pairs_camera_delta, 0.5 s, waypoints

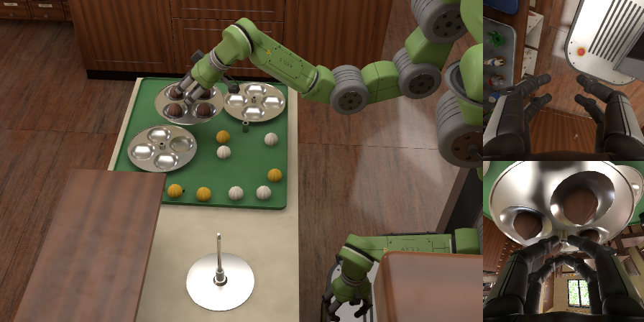R -147 -181 1486, -59 40 70, -34 66 -67, 9, tips 18 -13 146, 18 13 146, -18 6 146, -18 -4 146. L 272 391 1493, 0 71 71, 97 -15 16, 39, tips 18 27 147, 18 -27 147, -18 -27 147, -18 27 147. Base. Camera 1889, 1 -71 -71

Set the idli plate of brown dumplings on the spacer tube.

R: position x=+76 y=+92 z=-160 rotation rx=+0.1 ry=-10.1 rz=-11.0 grip=-9 thumb thumb_x=+0 thumb_y=+12 thumb_z=-5 index index_x=+0 index_y=-17 index_z=-7 middle middle_x=+0 middle_y=-16 middle_z=-9 ring ring_x=+0 ring_y=+17 ring_z=-9 | L: position x=+0 y=+0 z=+0 rotation rx=+0.1 ry=+0.0 rz=+0.0 grip=+1 thumb thumb_x=+0 thumb_y=+0 thumb_z=+0 index index_x=+0 index_y=-1 index_z=+0 middle middle_x=+0 middle_y=-1 middle_z=+0 ring ring_x=+0 ring_y=+0 ring_z=+0 | base forward=+0 left=+0 turn_left=+0.0
